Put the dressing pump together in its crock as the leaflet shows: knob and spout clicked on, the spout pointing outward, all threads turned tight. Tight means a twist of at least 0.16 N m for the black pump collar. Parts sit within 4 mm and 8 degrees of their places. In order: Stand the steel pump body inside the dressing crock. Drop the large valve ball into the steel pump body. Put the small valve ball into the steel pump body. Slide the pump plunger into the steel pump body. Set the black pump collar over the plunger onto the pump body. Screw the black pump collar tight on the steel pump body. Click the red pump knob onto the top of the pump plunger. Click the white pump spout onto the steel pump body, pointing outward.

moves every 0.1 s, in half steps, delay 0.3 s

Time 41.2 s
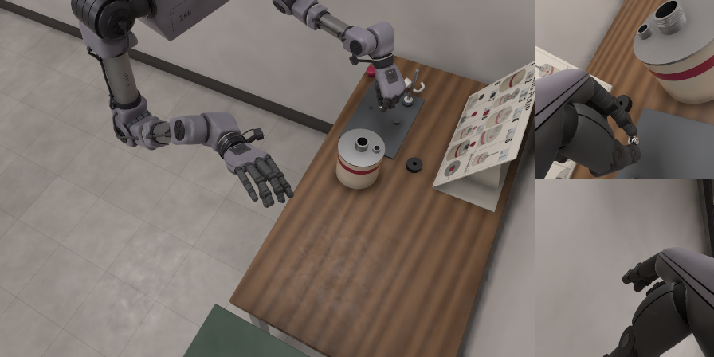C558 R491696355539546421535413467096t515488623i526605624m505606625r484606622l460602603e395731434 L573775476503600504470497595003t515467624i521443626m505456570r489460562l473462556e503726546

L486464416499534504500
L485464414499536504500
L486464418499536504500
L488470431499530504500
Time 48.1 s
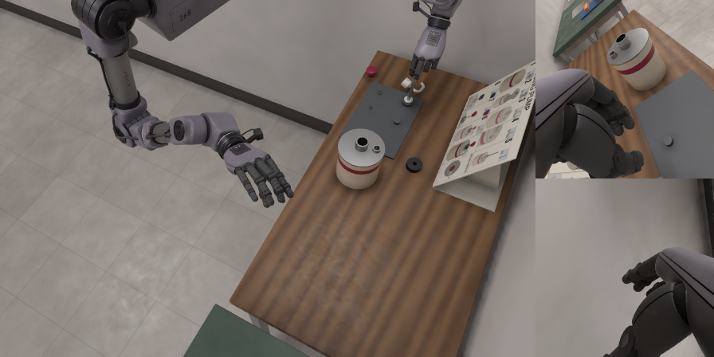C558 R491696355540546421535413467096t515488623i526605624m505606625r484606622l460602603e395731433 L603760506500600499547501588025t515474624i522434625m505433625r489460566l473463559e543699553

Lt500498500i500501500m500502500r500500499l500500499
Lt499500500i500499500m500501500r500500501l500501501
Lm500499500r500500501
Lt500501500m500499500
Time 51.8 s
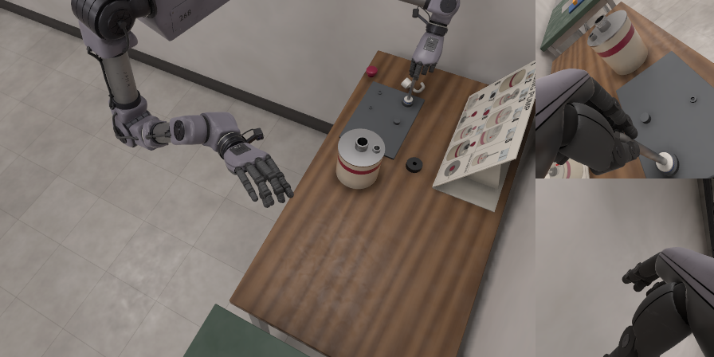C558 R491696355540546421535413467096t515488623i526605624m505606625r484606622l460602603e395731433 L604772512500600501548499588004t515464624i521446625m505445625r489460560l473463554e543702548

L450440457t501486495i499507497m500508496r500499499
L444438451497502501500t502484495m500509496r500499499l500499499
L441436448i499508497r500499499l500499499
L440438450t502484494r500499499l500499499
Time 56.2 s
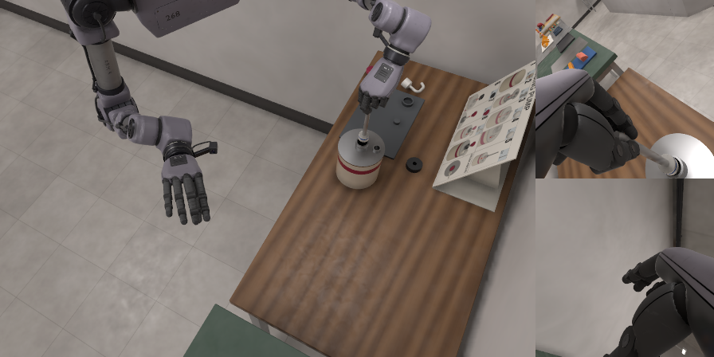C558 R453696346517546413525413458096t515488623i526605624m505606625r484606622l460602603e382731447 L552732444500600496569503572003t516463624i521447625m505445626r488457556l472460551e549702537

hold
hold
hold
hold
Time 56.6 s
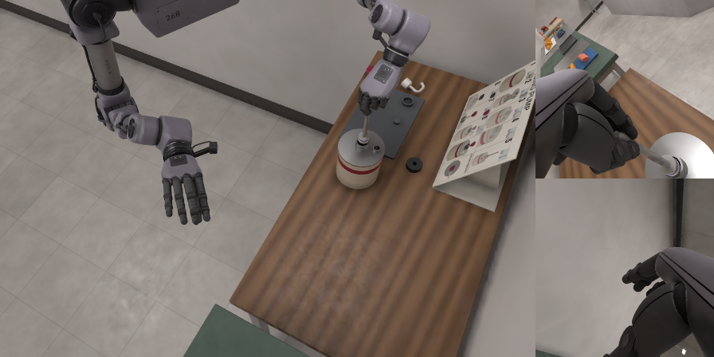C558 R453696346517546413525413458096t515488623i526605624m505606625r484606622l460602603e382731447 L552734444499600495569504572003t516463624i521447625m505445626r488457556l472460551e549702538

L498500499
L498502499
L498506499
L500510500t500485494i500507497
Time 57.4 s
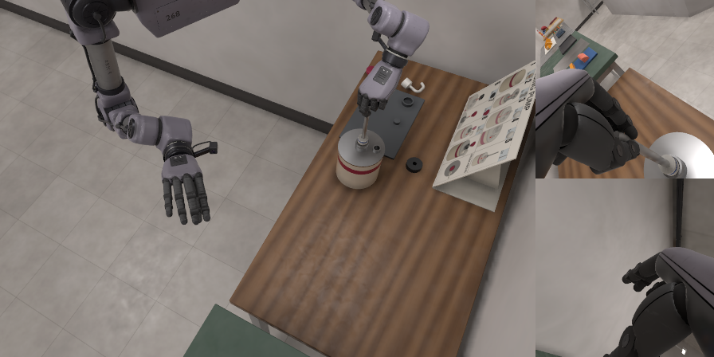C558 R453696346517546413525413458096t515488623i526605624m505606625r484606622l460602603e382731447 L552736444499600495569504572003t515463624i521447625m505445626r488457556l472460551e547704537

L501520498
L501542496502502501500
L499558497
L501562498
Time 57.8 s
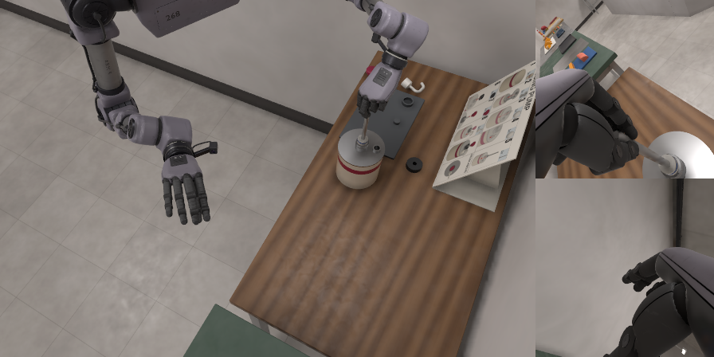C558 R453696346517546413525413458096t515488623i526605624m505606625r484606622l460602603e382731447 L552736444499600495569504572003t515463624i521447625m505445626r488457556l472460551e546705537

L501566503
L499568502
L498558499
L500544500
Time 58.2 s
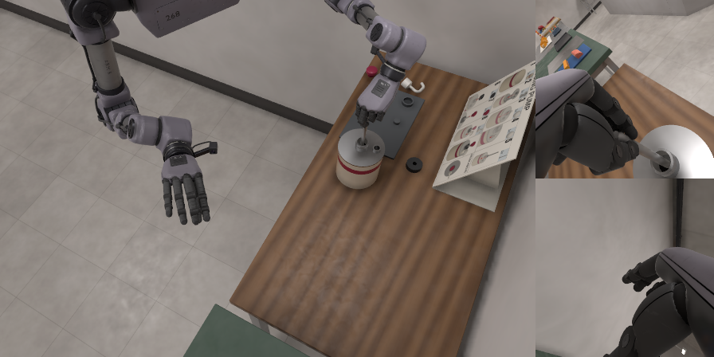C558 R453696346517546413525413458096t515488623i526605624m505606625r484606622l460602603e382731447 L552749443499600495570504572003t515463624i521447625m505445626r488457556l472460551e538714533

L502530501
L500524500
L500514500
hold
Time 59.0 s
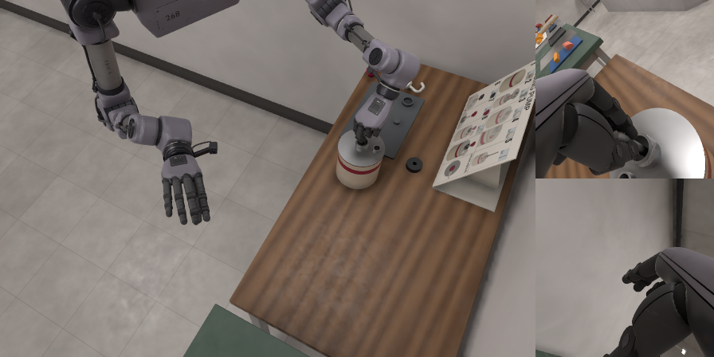C558 R453696346517546413525413458096t515488623i526605624m505606625r484606622l460602603e382731447 L552763443499600495570504572003t515463624i521447625m505445626r488457556l472460551e531719530

Lt500501500i500499500m500499500
hold
hold
Lt500500499i500499500m500499500
Lt500502500i500497500m500497500
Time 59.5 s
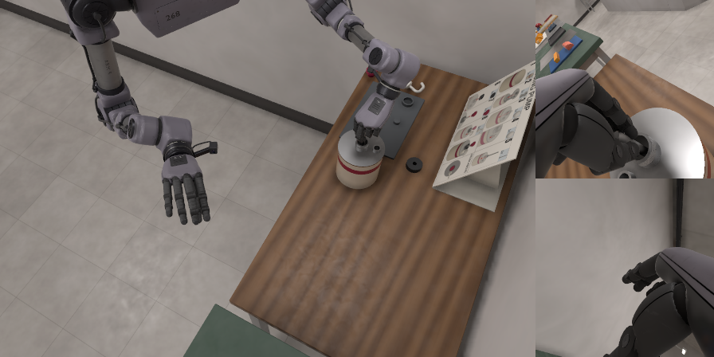C558 R453696346517546413525413458096t515488623i526605624m505606625r484606622l460602603e382731447 L552763443499600496570504572006t515465624i521446625m505443626r488457556l472460551e531719530

Lt500507500i501490500m500492499r500501503l500501502
Lt500508500i501490500m500492499r500501505l500501504
Lt500505500r500501505l500501505
L500498500t500500501i500498500m500499500r500501506l500501505
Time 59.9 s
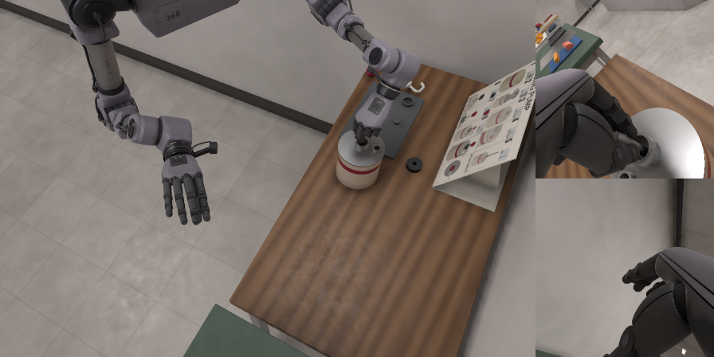C558 R453696346517546413525413458096t515488623i526605624m505606625r484606622l460602603e382731447 L552763443499600495570504572010t515467624i521444625m505441626r488457556l472460551e531719530

L508480496499496502500t500502500i500496500m500498500r500501505l500501504
L519458491499490502500t500506500i501493500m500494500r500501504l500501503
L549464490502478501500t500510500i501490500m500491500r500501502
L579484495502464501500t500511500i501490500m500489500l500500501
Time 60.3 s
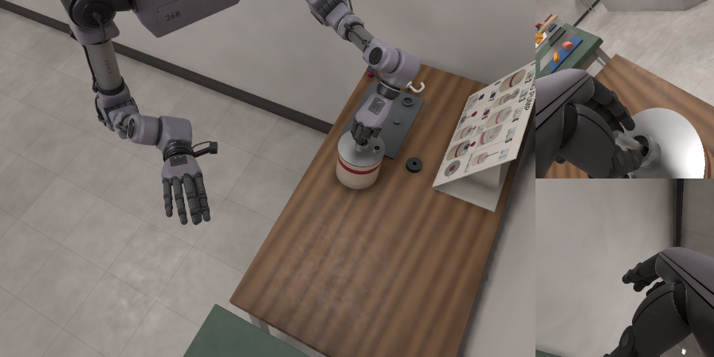C558 R453696346517546413525413458096t515488623i526605624m505606625r484606622l460602603e382731447 L552762443499600495570504572023t515472624i522435625m505434625r489459563l473462557e532718530

L600502508502454501500t500511500i501490500m500489500l500500501
L607512521502450501500t500508500i501492500m500491500
L600534523502448501500m500495500
L590560520503446499500
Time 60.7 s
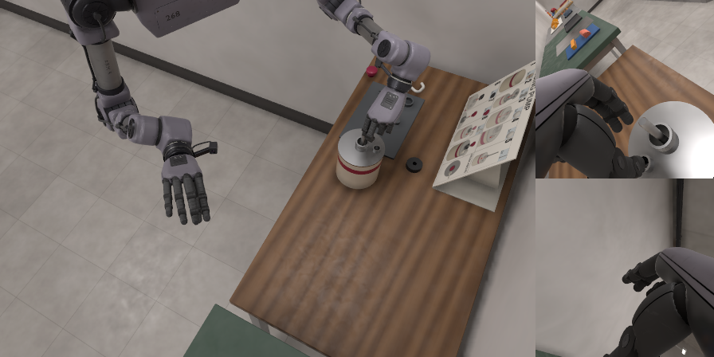C558 R453696346517546413525413458096t515488623i526605624m505606625r484606622l460602603e382731447 L565756442499600496554504584045t515483624i523424625m505423625r489460566l473462559e541711532

L574584512503446499500
L560600508503448499500
L553604506503450499500
L551602505503452499500
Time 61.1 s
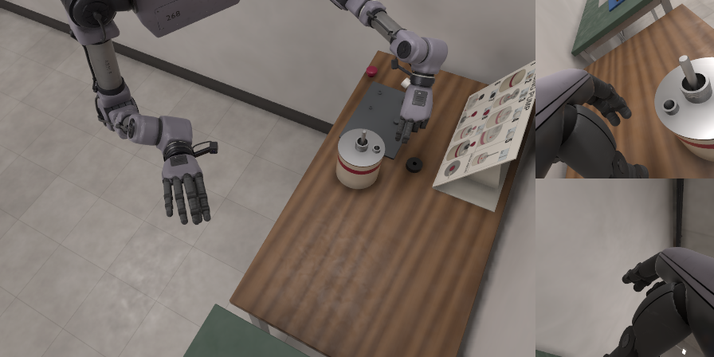C558 R453696346517546413525413458096t515488623i526605624m505606625r484606622l460602603e382731447 L585765446499600498519502598057t515489624i524417625m505417625r489460566l473462560e541711532

L542590505503458499500
L532572504503468497500
L516544501503482497500
L504516499501492498500
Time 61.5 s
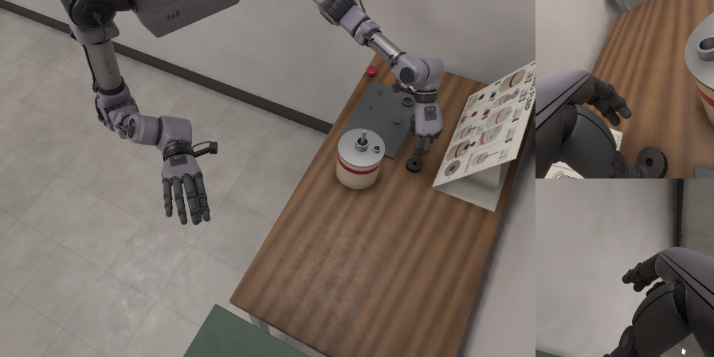C558 R453696346517546413525413458096t515488623i526605624m505606625r484606622l460602603e382731447 L596786447498600499484501599057t515489624i524417625m505417625r489460566l473462560e536717522

hold
hold
L499516497
L495532494501502498500
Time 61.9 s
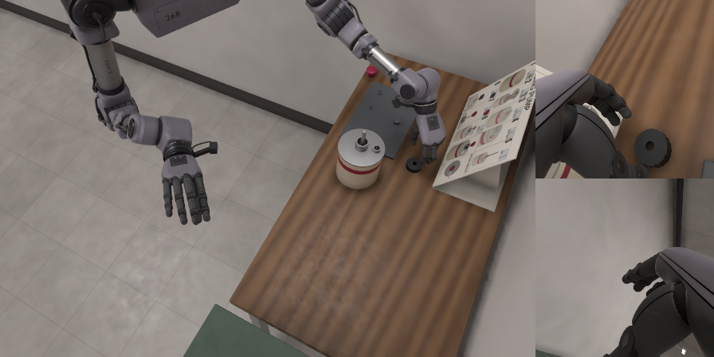C558 R453696346517546413525413458096t515488623i526605624m505606625r484606622l460602603e382731447 L600793447499600500472500596057t515489624i524417625m505417625r489460566l473462560e535719518

L492538491
L492538491
L497536495501500498500
L499534497
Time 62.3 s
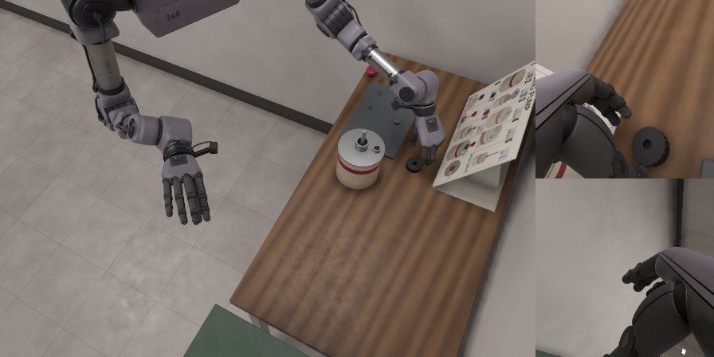C558 R453696346517546413525413458096t515488623i526605624m505606625r484606622l460602603e382731447 L599797447500600500473500596057t515489624i524417625m505417625r489460566l473462560e534720514

L500532500
L500528500
L500518500
hold
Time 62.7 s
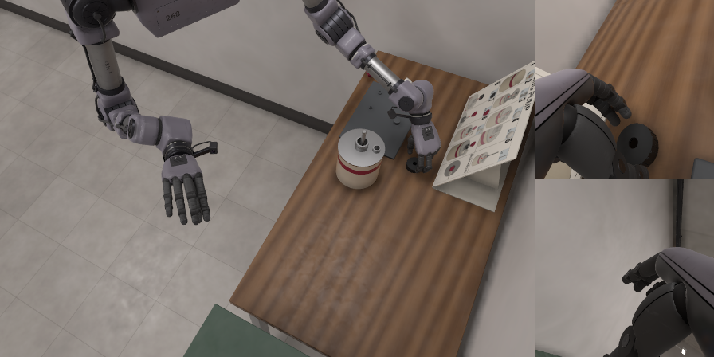C558 R453696346517546413525413458096t515488623i526605624m505606625r484606622l460602603e382731447 L598805446500600500473500596057t515489624i524417625m505417625r489460566l473462560e534720508

hold
L500500500t500497500i500502500m500502500
L500502500t500494500i499505500m500505500
hold
Lt500495500i500505500m500505500
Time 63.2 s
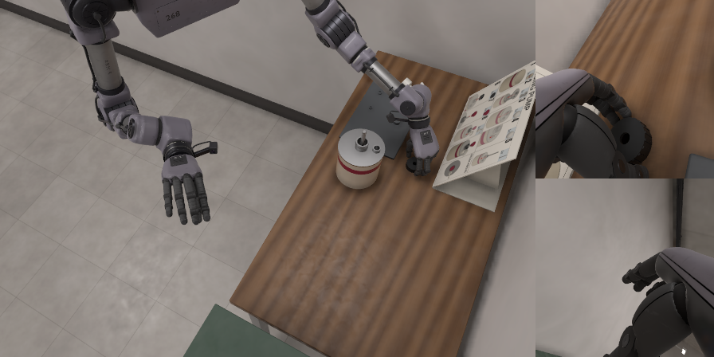C558 R453696346517546413525413458096t515488623i526605624m505606625r484606622l460602603e382731447 L598808446501600500473500596057t515489624i524418625m505417625r489460566l473462560e534720506

Lt500496500i500505500m500505500
Lt500501500m500505500
Lt501497500i500501500m500501500
Lt501488499i500503500m500503499r500500498l500500498
Lt502479496i500506499m500506498r500500497
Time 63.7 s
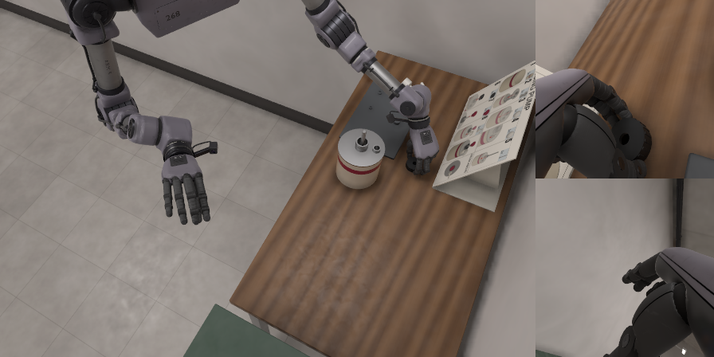C558 R453696346517546413525413458096t515488623i526605624m505606625r484606622l460602603e382731447 L598808446501600500473500596046t514484624i523424625m505423625r489460566l473462560e534720506

Lt501479496i499509499m500509498r500500497l500500497
L500496500499498502500t501479495i499512498m500512497r500500497
L497472501499492502500t501480496r500500497l500500498
L494446505500486500500l500500498
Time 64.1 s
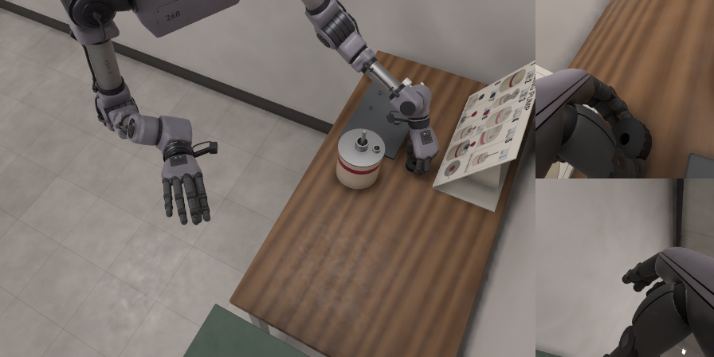C558 R453696346517546413525413458096t515488623i526605624m505606625r484606622l460602603e382731447 L598808446501600500473500596043t515481624i523423625m505423625r489460563l473462558e534720506

L489440509500476500500t503480496r500499497l500500498
L486444512500466500500
L484446512500462500500r500499497l500499498
L484448512500460500500
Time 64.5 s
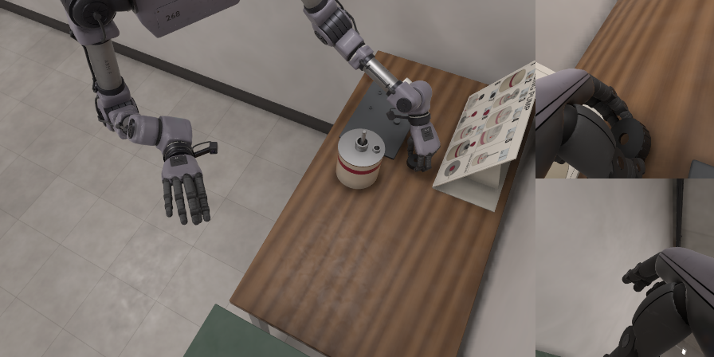C558 R453696346517546413525413458096t515488623i526605624m505606625r484606622l460602603e382731447 L598801446500600500466500594042t514481624i523424625m505424625r489460560l473462555e530722516

L486448512498460499500
L486448512500462500500r500499499l500499498
L484448512500462500500
L484448512500460500500
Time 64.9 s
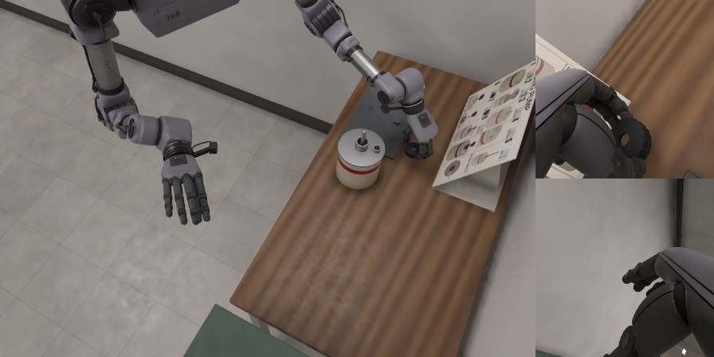C558 R453696346517546413525413458096t515488623i526605624m505606625r484606622l460602603e382731447 L594790449500600500441500581042t515481624i523424625m505424625r488459557l473461553e524723526

L484448512500460500500
L486448512500462500500
L486448512500462500500
L484448512502462501500
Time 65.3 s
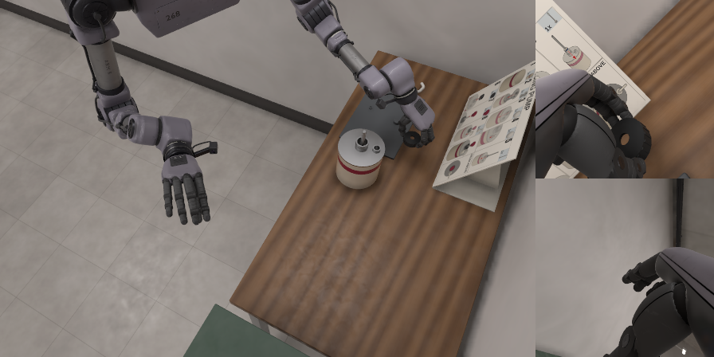C558 R453696346517546413525413458096t515488623i526605624m505606625r484606622l460602603e382731447 L591778452500600500420500560042t515481624i523424625m505424625r488458556l472461551e519724530

L484448512501462503500
L484446512502462501500
L486448512502462501500
L484448512502460501500
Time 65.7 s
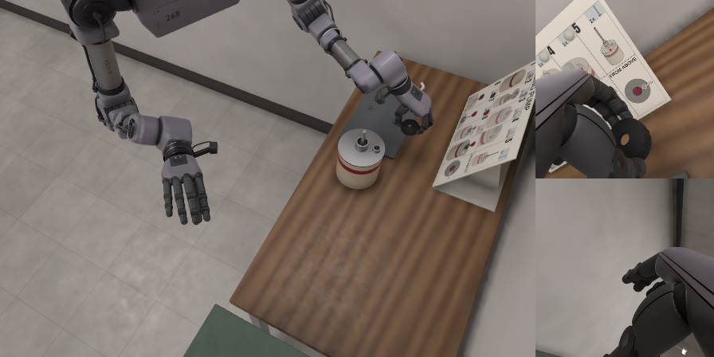C558 R453696346517546413525413458096t515488623i526605624m505606625r484606622l460602603e382731447 L588767455500600500407500536042t515481624i523424625m505424625r488458556l472461551e516725530

L484448512500462500500
L486448512500462500500
L486448512501462503500
L486448510501462503500
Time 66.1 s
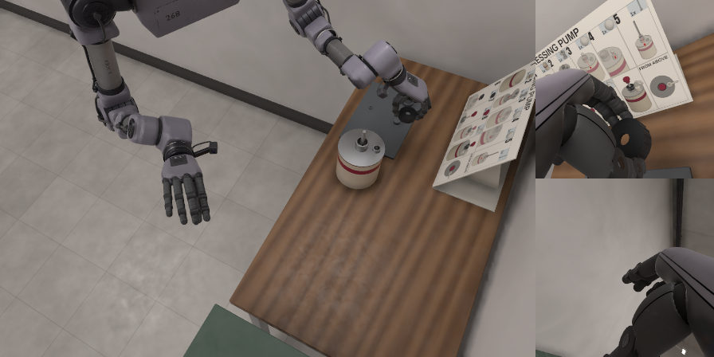C558 R453696346517546413525413458096t515488623i526605624m505606625r484606622l460602603e382731447 L584756457500600499400500508042t515481624i523424625m505424625r488458556l472461551e514727525

L487458508501470503500
L489468507502476501500
L495484503502488501500
hold
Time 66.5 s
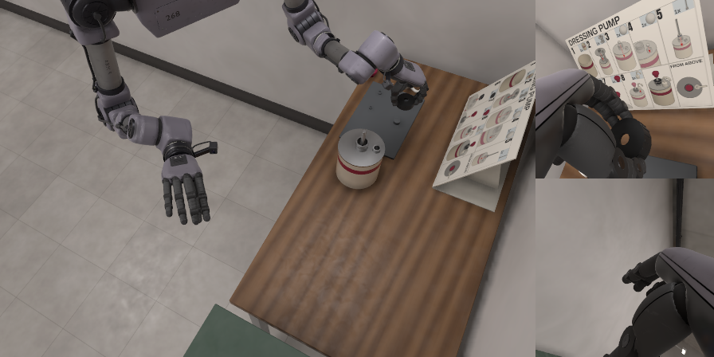C558 R453696346517546413525413458096t515488623i526605624m505606625r484606622l460602603e382731447 L581745460500600499402500480042t515481624i523424625m505424625r488458556l472461551e514728518

hold
Lt501480495r500499500l500499500
B500499500
B500491500
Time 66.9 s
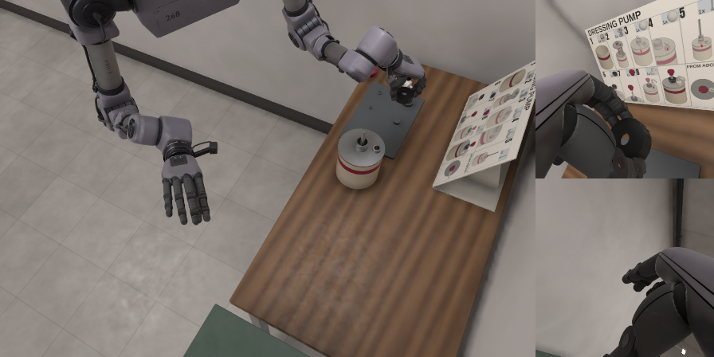C558 R453696346517546413525413458096t515488623i526605624m505606625r484606622l460602603e382731447 L580742461500600499404500473042t515481624i523424625m505424625r488458556l472461551e514728516

B500477500
B500461500
B500449501
B499446501
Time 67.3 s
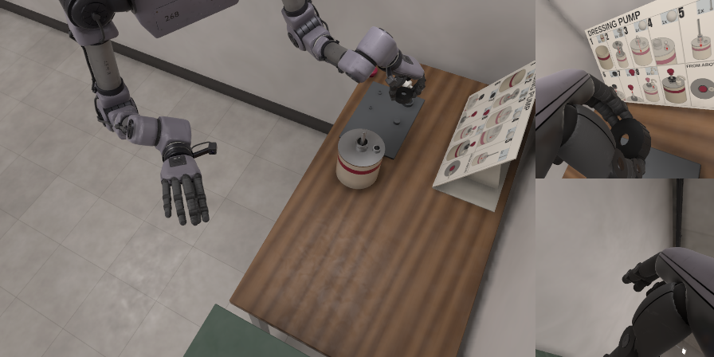C558 R451696345517546413525413458096t515488623i526605624m505606625r484606622l460602603e378731445 L578742459500600500404500473042t514481624i523425625m505424625r488457556l472460551e511728514

B499448501
B500454501
B500469501
B500485500
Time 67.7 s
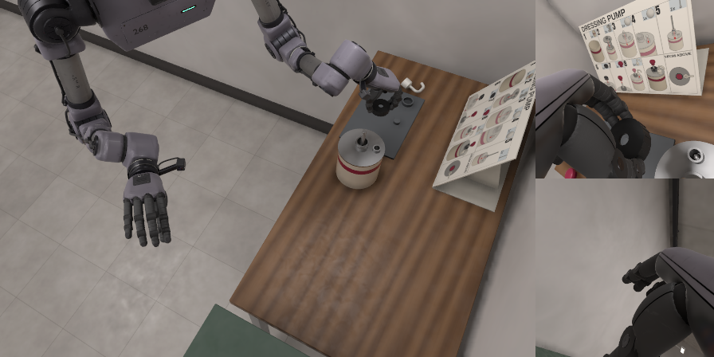C558 R431696333517546413525413458096t515488623i526605624m505606625r484606622l460602603e359731434 L558742448500600499404500473042t514481624i523425625m505424625r488457556l472460551e491728502

hold
hold
hold
hold
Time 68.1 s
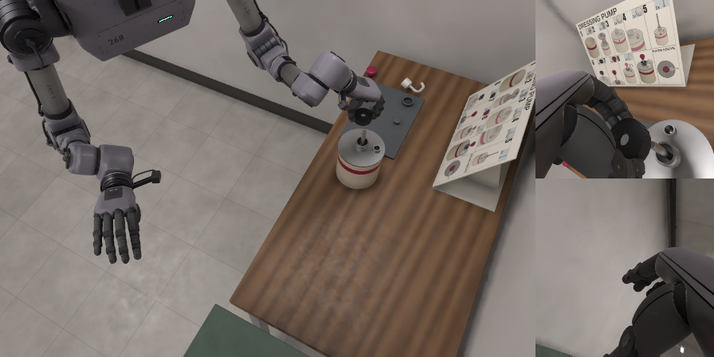C558 R424696328518546413525413458096t515488623i526605624m505606625r484606622l460602603e352731429 L550742444500600499404500473042t514482624i523425625m505424625r488457556l472460551e484728498

Lt503479496
hold
hold
L503518497
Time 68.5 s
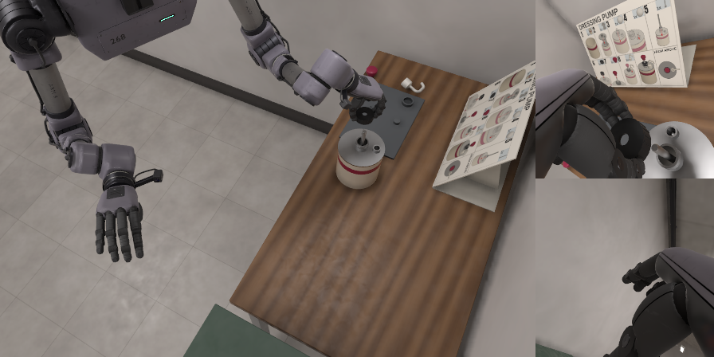C558 R424696329517546413525413458096t515488623i526605624m505606625r484606622l460602603e352731429 L551742444500600499404500473042t514481624i523425625m505424625r488457556l472460551e484728498

L506536494
L505544491
L505544491
L504538495
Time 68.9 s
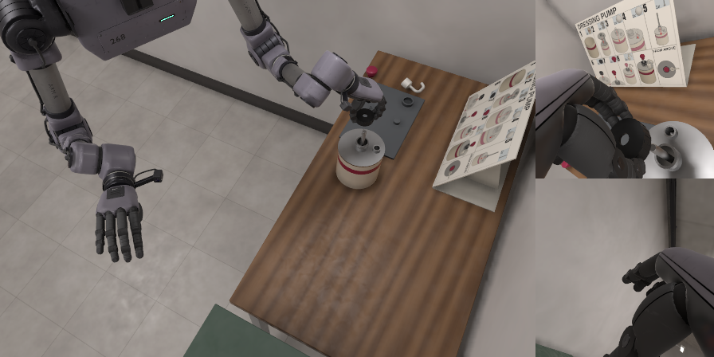C558 R424696329517546413525413458096t515488623i526605624m505606625r484606622l460602603e352731429 L552746443500600500404500473042t514482624i523425625m505424625r488457556l472460551e483728498

L503530499
L500524500
L500522500
L500514500
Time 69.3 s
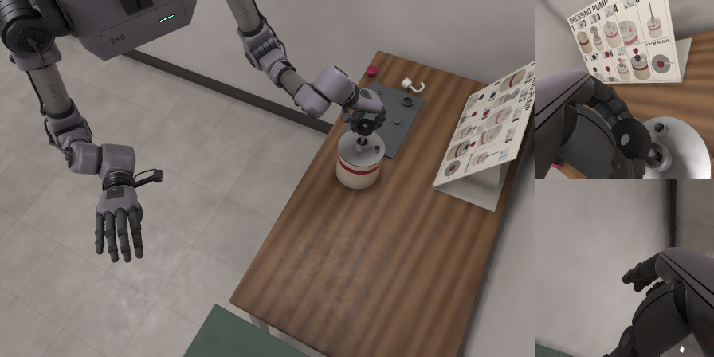C558 R424696329517546413525413458096t515488623i526605624m505606625r484606622l460602603e352731429 L552754442500600500404500473042t514482624i523425625m505424625r488457556l472460551e481729498

hold
hold
L500500500
hold
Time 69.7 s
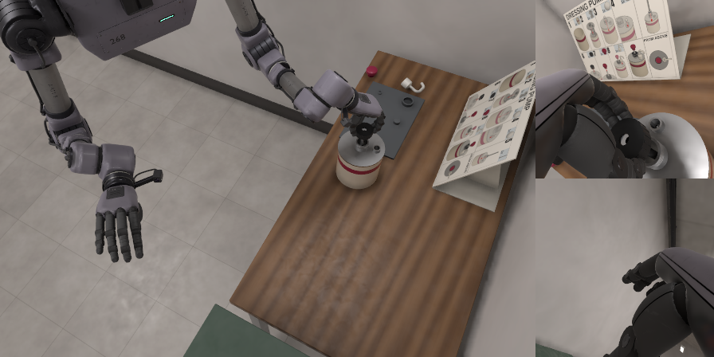C558 R424696329517546413525413458096t515488623i526605624m505606625r484606622l460602603e352731429 L552757442500600499404500473042t514482624i523425625m505424625r488457556l472460551e480729498

L500502500
L503506499
L503510499
L502512501
L500512500
hold
L500502500
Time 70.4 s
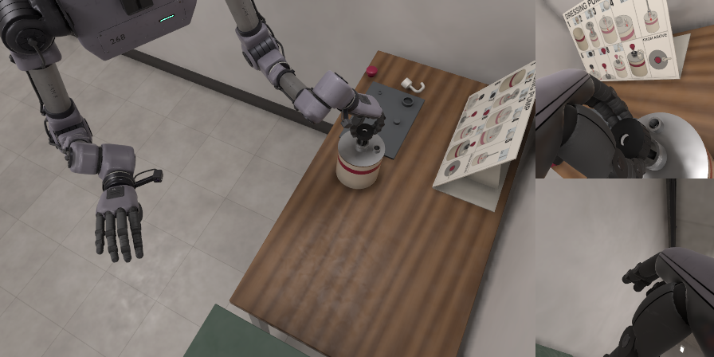C558 R424696329517546413525413458096t515488623i526605624m505606625r484606622l460602603e352731429 L553758442500600499404500473042t514482624i523425625m505424625r488457556l472460551e480729498

hold
hold
hold
L498518499
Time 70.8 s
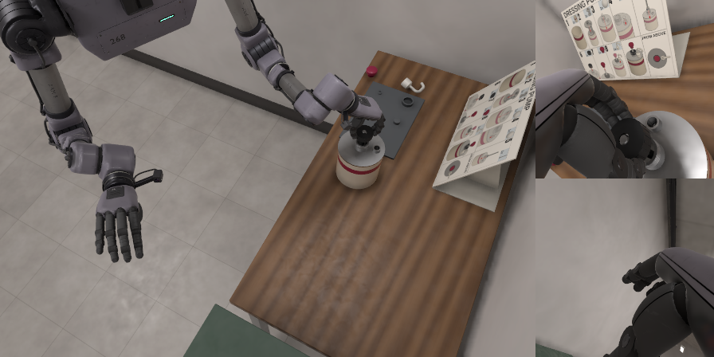C558 R424696329517546413525413458096t515488623i526605624m505606625r484606622l460602603e352731429 L553759442500600499404500473042t514482624i523425625m505424625r488457556l472460551e479729498

L496534499500498500500
L496534501500490500500
L498526499500482500500
L502518501500472500500
L502512501500468500500
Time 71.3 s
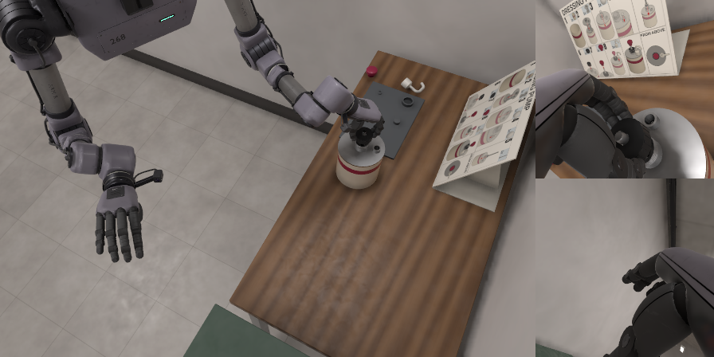C558 R424696329517546413525413458096t515488623i526605624m505606625r484606622l460602603e352731429 L552764442500600500404500471042t514482624i523425625m505424625r488457556l472460551e477730498

L500510500500464500500
L500506500500466500500
L500504500500478500500
hold
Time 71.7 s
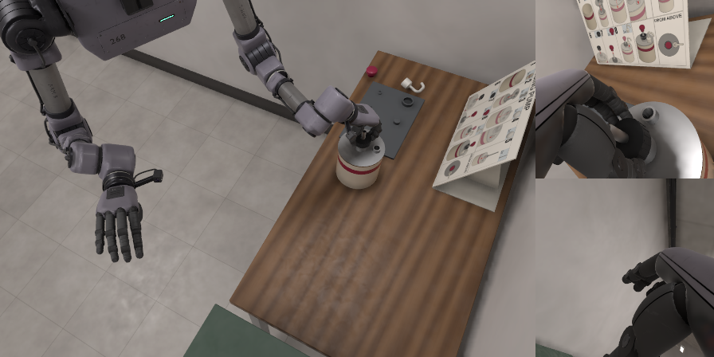C558 R424696329517546413525413459096t515488623i526605624m505606625r484606622l460602603e352731429 L552767442500600499412500452043t515482624i523425625m505424625r488457556l472460551e478730492

L497502501
L497502501502500501500t505479496
hold
hold
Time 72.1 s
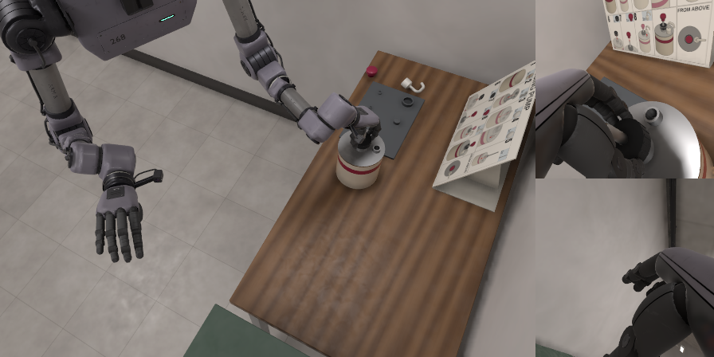C558 R424696329517546413525413459096t515488623i526605624m505606625r484606622l460602603e352731429 L553768442500600499419500441042t513482624i523425625m505424625r488457556l472460551e478730489

L497502501500506500500
L497504501499542502500
L497504501499580502500
L497504501500600500500t503480496i499510498m500510497
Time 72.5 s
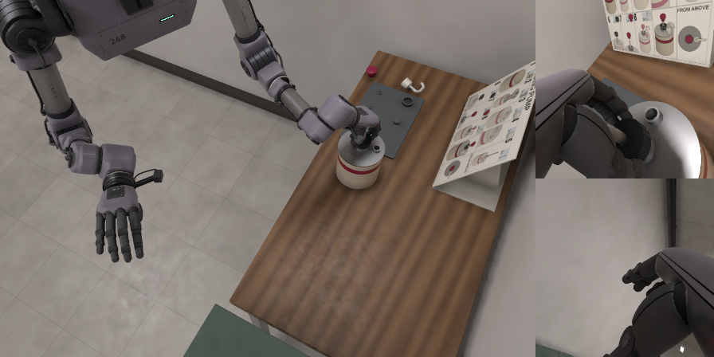C558 R424696329518546413525413459096t515488623i526605624m505606625r484606622l460602603e352731429 L553768442500600500418500443042t514482624i523425625m505424625r488457556l472460551e478730489

L496504501498606499500
L496504501498608499500
L496502501498606499500
L496502501498606499500t501480496i499509499m500509498
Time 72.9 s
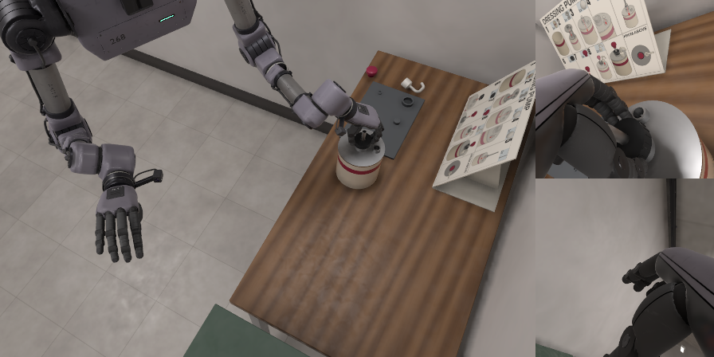C558 R424696329518546413525413458096t515488623i526605624m505606625r484606622l460602603e352731429 L552768442500600500400500505042t516482624i523425625m505425625r488457556l472460551e478728508

L496504501497606501500
L497504501499608502500
L497502503499606502500
L497502503497604501500
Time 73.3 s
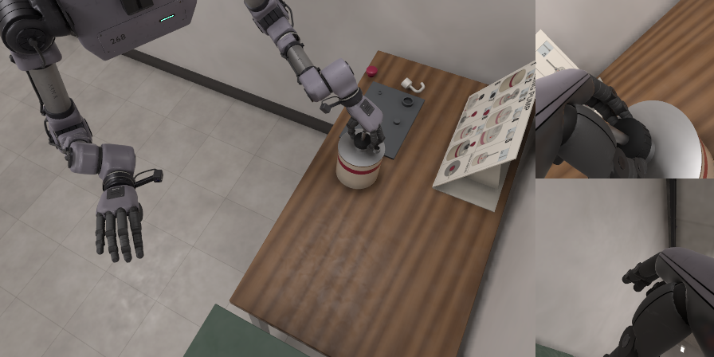C558 R424696329518546413525413458096t515488623i526605624m505606625r484606622l460602603e352731429 L552768442500600500432500573042t515482624i523425625m505424625r488457556l472460551e492716529

L499504504497604501500
L499502502499604502500
L499502502499604502500
L499502502499606502500
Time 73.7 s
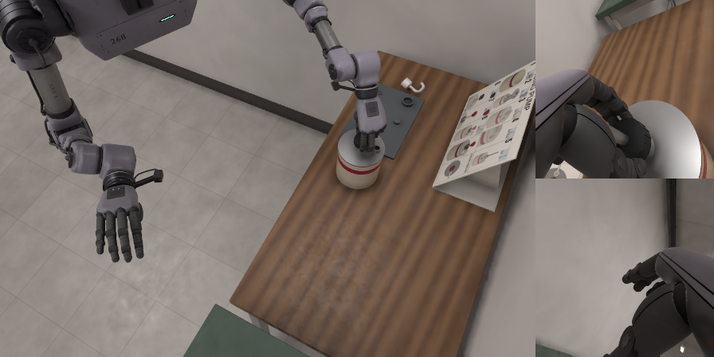C558 R424696329517546413525413458096t515488623i526605624m505606625r484606622l460602603e352731429 L552768442501600500502500600042t515482624i523425625m505424625r488457556l472460551e511702533

L499502502500608500500
L499502502502604501500t500481496
L500504500502606501500
L498502499502598501500
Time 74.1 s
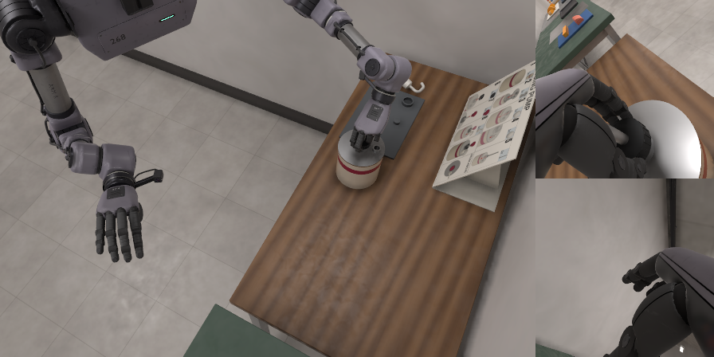C558 R424696329517546413525413459096t515488623i526605624m505606625r484606622l460602603e352731429 L552768443501600499570500571042t515482624i523425625m505424625r488457556l472460551e517706516

L498502499502562501500
hold
hold
hold
